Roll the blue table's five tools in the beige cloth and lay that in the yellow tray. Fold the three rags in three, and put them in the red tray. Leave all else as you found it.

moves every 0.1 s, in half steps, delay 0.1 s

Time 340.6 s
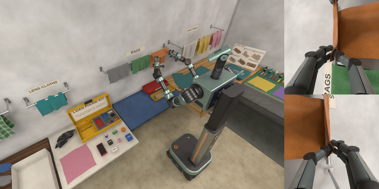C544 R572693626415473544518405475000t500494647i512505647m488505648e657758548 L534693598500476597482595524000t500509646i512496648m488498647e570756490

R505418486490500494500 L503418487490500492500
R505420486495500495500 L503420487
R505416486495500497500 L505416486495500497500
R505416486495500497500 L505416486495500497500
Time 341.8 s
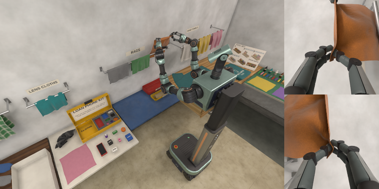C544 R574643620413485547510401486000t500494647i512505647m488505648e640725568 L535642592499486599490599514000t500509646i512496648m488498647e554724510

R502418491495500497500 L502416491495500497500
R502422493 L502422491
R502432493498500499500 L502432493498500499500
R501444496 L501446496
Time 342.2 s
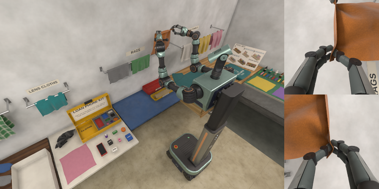C544 R574627619413488547508401489000t500494647i512505647m488505648e637710573 L535627590499489599492599511000t500509646i512496648m488498647e549709513

R501458496 L501460496498498499500
R501474496498500500500 L501474496
R501488498 L501486498
R501494498500500500500
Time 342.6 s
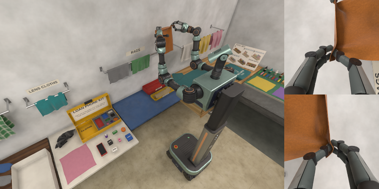C544 R574621619413488547508401490000t500494647i512505647m488505648e636704574 L535621590498490599492599510000t500509646i512496648m488498647e548703514

hold
hold
hold
hold
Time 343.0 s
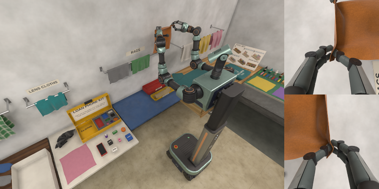C544 R574621619413488547508401490000t500494647i512505647m488505648e636704574 L535621590498490599492599510000t500509646i512496648m488498647e548703514

hold
hold
hold
hold
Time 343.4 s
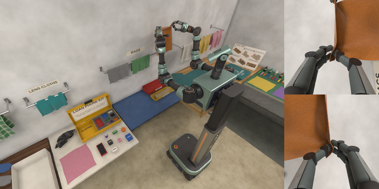C544 R574621619413488547508401490000t500494647i512505647m488505648e636704574 L535621590498490599492599510000t500509646i512496648m488498647e548703514

hold
hold
hold
hold
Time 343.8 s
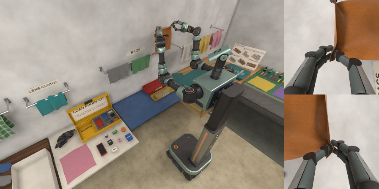C544 R574621619413488547508401490000t500494647i512505647m488505648e636704574 L535621590498490599492599510000t500509646i512496648m488498647e548703514

hold
hold
hold
hold
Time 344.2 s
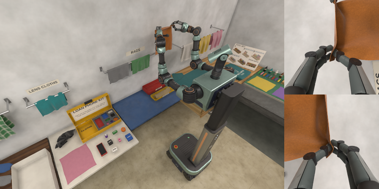C544 R574621619413488547508401490000t500494647i512505647m488505648e636704574 L535621590498490599492599510000t500509646i512496648m488498647e548703514

hold
hold
hold
hold
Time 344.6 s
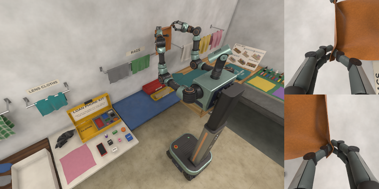C544 R574621619413488547508401490000t500494647i512505647m488505648e636704574 L535621590498490599492599510000t500509646i512496648m488498647e548703514

hold
hold
hold
hold
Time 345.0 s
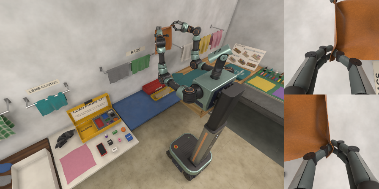C544 R574621619413488547508401490000t500494647i512505647m488505648e636704574 L535621590498490599492599510000t500509646i512496648m488498647e548703514

hold
hold
hold
hold
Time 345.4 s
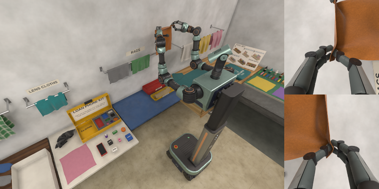C544 R574621619413488547508401490000t500494647i512505647m488505648e636704574 L535621590498490599492599510000t500509646i512496648m488498647e548703514

hold
hold
hold
hold
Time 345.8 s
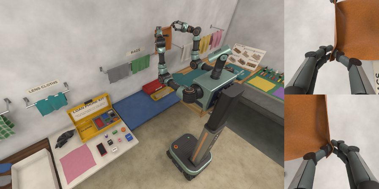C544 R574621619413488547508401490000t500494647i512505647m488505648e636704574 L535621590498490599492599510000t500509646i512496648m488498647e548703514

hold
hold
hold
hold
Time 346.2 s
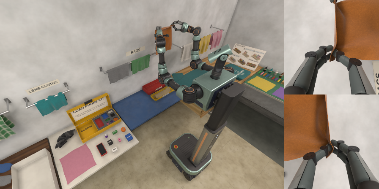C544 R574621619413488547508401490000t500494647i512505647m488505648e636704574 L535621590498490599492599510000t500509646i512496648m488498647e548703514

hold
hold
hold
hold
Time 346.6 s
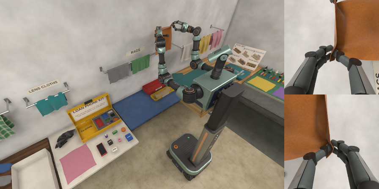C544 R574621619413488547508401490000t500494647i512505647m488505648e636704574 L535621590498490599492599510000t500509646i512496648m488498647e548703514

hold
hold
hold
hold
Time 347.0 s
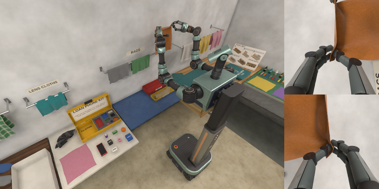C544 R574621619413488547508401490000t500494647i512505647m488505648e636704574 L535621590498490599492599510000t500509646i512496648m488498647e548703514

hold
hold
hold
hold
R503500497
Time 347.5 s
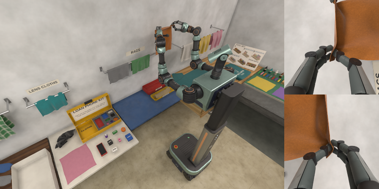C544 R574621619413488547508401490000t500494647i512505647m488505648e636704574 L535621590498490599492599510000t500509646i512496648m488498647e548703514

R503510497e500510500 L501508496e498510499
R501526498e500526500 L501526496e498528499
R501542498e500542500 L501544498e498544499
R500550498e500550500 L502550500e500552498
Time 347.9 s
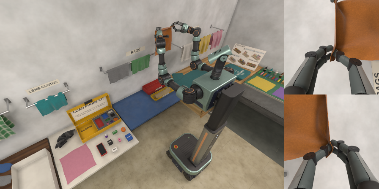C544 R574627619413488547508401490000t500494647i512505647m488505648e637710574 L535627590498490599492599510000t500509646i512496648m488498647e548708514

R501550498e500550500 L501550498e500552498
R503542495e500546500 L501544498e498546499
R503528495e500532502 L503530495e496532499
R501512496 L503512495
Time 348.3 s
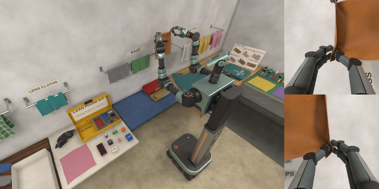C544 R574636619413488547508401490000t500494647i512505647m488505648e637719574 L535636590498490599492599510000t500509646i512496648m488498647e548718514

hold
hold
hold
hold
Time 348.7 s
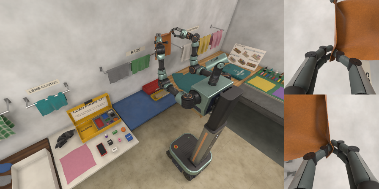C544 R574636619413488547508401490000t500494647i512505647m488505648e636720574 L535636590498490599492599510000t500509646i512496648m488498647e548718514

hold
hold
hold
R503498497
